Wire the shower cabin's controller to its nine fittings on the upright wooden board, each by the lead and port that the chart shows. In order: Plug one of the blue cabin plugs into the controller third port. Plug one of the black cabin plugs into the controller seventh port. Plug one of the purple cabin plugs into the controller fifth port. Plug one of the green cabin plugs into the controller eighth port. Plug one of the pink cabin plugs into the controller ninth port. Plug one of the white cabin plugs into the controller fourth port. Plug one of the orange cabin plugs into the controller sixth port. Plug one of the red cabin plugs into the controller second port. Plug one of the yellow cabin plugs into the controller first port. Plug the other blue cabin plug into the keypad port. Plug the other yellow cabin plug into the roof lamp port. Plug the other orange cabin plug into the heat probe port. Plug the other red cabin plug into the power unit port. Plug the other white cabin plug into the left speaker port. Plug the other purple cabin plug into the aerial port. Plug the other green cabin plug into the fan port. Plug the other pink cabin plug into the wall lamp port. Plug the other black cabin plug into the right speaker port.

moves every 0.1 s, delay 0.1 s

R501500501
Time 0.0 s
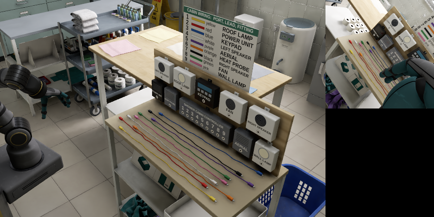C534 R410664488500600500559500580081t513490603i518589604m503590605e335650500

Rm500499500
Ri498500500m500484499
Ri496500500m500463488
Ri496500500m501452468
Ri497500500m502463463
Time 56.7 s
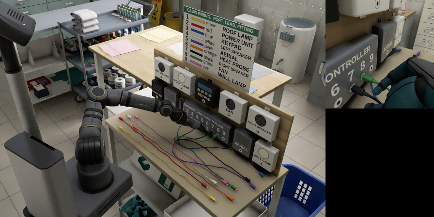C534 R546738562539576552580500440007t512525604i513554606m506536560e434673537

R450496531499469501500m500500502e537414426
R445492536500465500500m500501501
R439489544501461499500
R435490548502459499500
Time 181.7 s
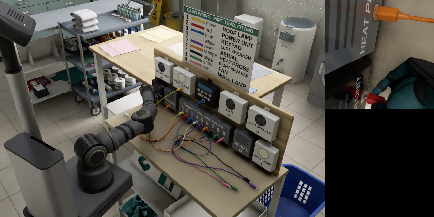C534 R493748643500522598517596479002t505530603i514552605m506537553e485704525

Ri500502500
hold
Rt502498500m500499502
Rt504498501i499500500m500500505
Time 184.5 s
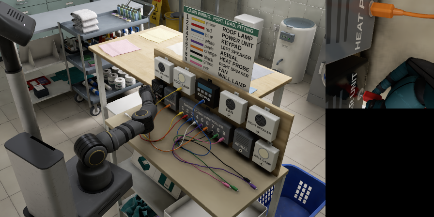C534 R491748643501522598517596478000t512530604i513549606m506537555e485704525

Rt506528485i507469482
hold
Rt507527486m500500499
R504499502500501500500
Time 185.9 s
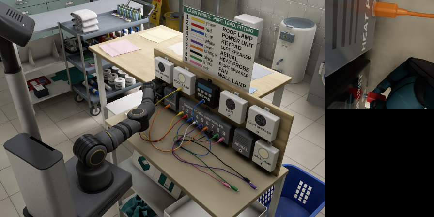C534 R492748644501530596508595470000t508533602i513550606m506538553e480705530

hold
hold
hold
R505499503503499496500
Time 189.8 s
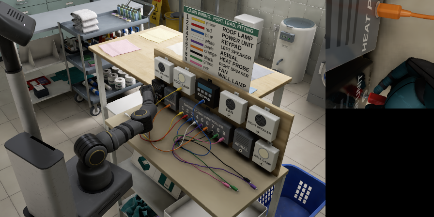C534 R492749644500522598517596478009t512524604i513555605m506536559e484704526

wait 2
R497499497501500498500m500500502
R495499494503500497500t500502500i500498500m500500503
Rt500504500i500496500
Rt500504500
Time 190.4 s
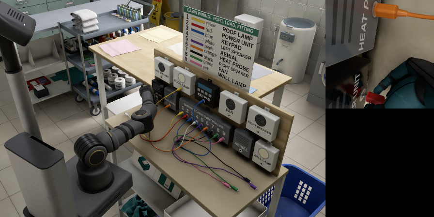C534 R491748643500521598519596480008t512525604i513554605m506536562e485704525

Rt500504500i500496500
R500499500t500504500i500496500
Rt500504500i500501500
Rt501500500i500499500
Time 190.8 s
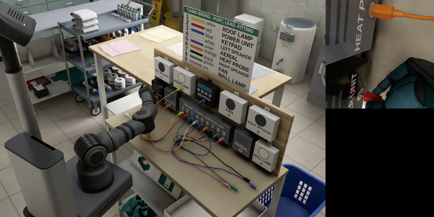C534 R491748643500520598519596481002t512529604i513551606m506536562e486703524

Rt501503498i501494498m500501499
Rt501507498i502489497m500500498
Rt501510497i502488496m500500497
hold
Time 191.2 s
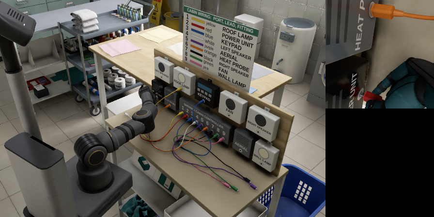C534 R491748643500520598519596481001t513529604i513550605m506537561e486703524

Rm500500497
hold
Rm500500497
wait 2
R502499502498501503500t501517493i503483493m500500497
R503499503495502505500t503527487i505474486
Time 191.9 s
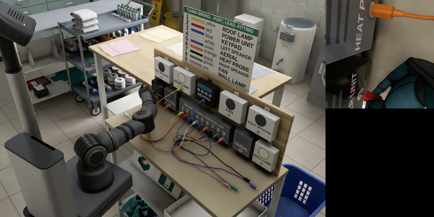C534 R491748643500520598519596480000t513530604i513550605m506536556e486703525

R504498505495502506500t504529485i506472484
R505498504495502505500i506471484m500501498
R505499504
R505499503499501502500
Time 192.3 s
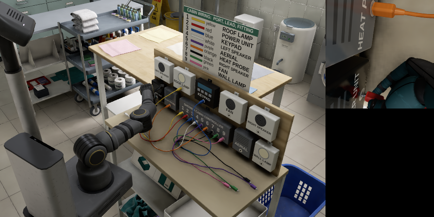C534 R492748644501525597513596475000t511532603i513550605m506537554e484704527

hold
hold
hold
R505499503499500501500
R506499504499501502500
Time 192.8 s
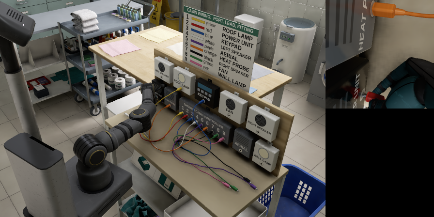C534 R492748644501526597512596474000t510532603i513550605m506538553e483704528

R507498505498501503500t508526486
R509498505497502503500
R509498506498502503500
R509499505t507526487
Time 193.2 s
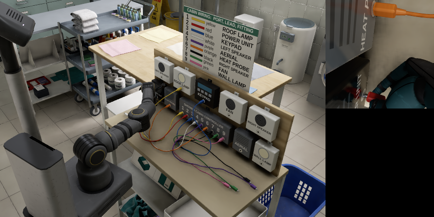C534 R492748644500529596508595471000t509534602i513551605m506538553e480704530

R508499505500501501500
hold
hold
R506499504
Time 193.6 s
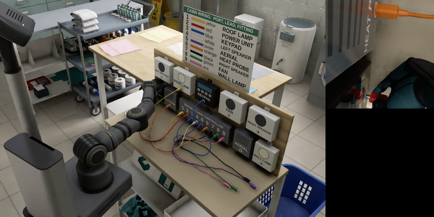C534 R493748644501530595506595470000t505535601i513551606m506538553e479705531

hold
hold
hold
R506498503
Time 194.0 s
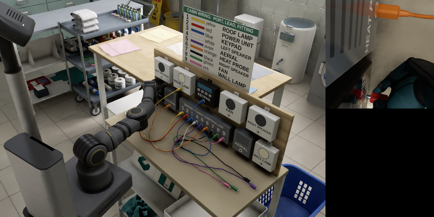C534 R493748645501530595506595470000t505536601i513551606m506538553e479705531

R507497504
hold
hold
R507498504
hold
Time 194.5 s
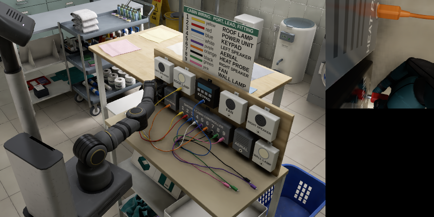C534 R493748645501531595506595470000t504537601i513552606m506538553e479705531

R507498504
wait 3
R505498503503500496500
R503498502506498493500
R502498501508497490500
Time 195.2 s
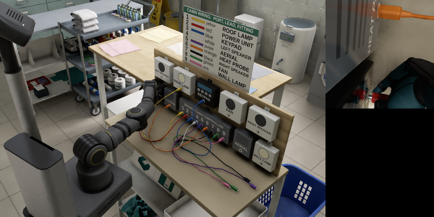C534 R493748645501530595508595470000t503537601i513552606m506538553e480704530

R501498500508497490500
R501498500506498493500
R502498501504499496500t508517492i504475488
Rt502506498i501491498
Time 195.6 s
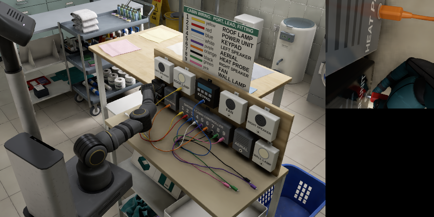C534 R493748644500523597516596477000t505536601i513552606m506538553e483704527

Rt499500500i499500500
Rt499499500i499501500
Rt500498500i500501499
Rt500498499i500501499
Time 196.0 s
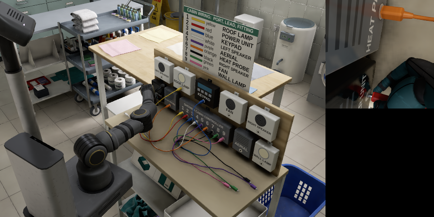C534 R493747645500521598518596479000t504535602i513556606m506538553e484704527

Rt502493500i500503499m500500501
R500499499t505490502m500499505
Rt506491503i500501500
Rt506494503i500498500m499500505
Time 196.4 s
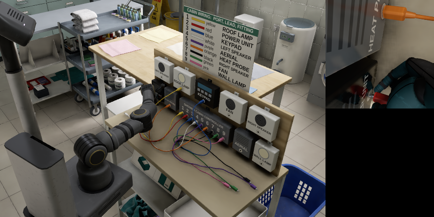C534 R493747645500521598518596479006t506529602i513558605m506537554e484704527

Rm499500505
Rt503499501m500500502
Rm500500502
Rm500500502
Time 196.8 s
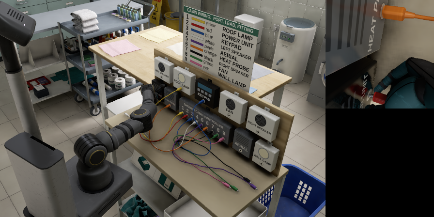C534 R493747645500521598518596479011t512523605i513557605m505536561e484704527

hold
R498500498499502498500i500499500
R494501496498507494500
R489502493496512490500
R486503491495516487500
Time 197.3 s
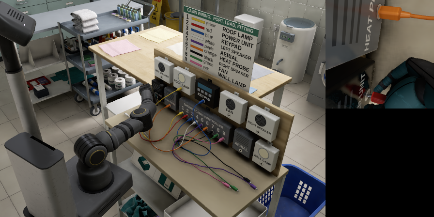C534 R492748644507523597521595476010t512523605i513556605m505536562e483701527

R485503490494517486500
R486502490495517487500
R489501492496514489500
R493500495
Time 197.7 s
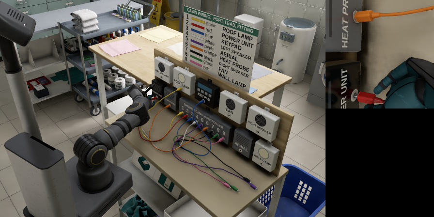C534 R488749641527525593530590467010t512523605i513556605m505536562e478697531

hold
hold
hold
R500498499
Rt500503500i500497500
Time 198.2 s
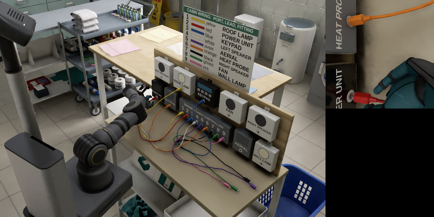C534 R488749640531525592531588465010t512523605i513556605m505536562e477697532

R500497498t500506500i500495500
R500498499i500494500
Rt500505500i500494500
Rt500505500i501494500
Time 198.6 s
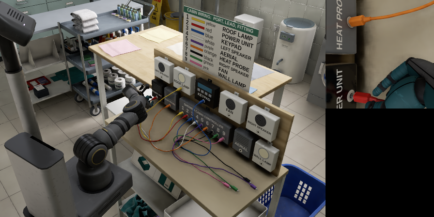C534 R487748640531525592531588465003t512528605i513551606m505536562e477697532

Rt500505500i501494500
Rt500505500i500499500
Rt500506500
Rt501504498i501494498
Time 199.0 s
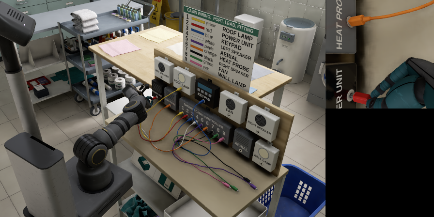C534 R487748640531525592531588465000t513532605i513548606m505536562e477697532

Rt501506497i502489496m500500498
Rt501503498i502489497m500500497
Ri501494498
Rt500503499m500500497
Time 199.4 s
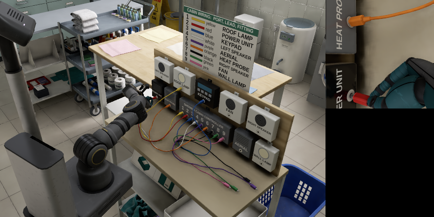C534 R487748640531525592531588465000t513535604i514543605m505537560e477697532

Rm500500497
hold
hold
Rt500502499i501497499
R501500500500501500500t500496500i500503500m500500502
